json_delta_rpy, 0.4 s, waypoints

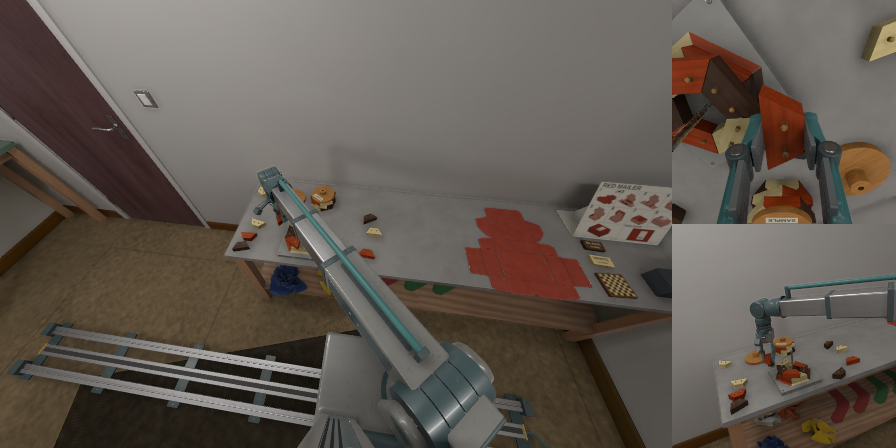R 621 506 114, 0 0 -100, 52 85 0, 32. Base. Camera 28 180 899, 60 8 -80, 14 -99 0

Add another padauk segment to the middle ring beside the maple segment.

{"arm": {"position": {"x": 16.6, "y": -64.3, "z": -0.2}, "rotation": {"roll": 0.2, "pitch": 0.0, "yaw": 52.3}, "grip": 0.00}}
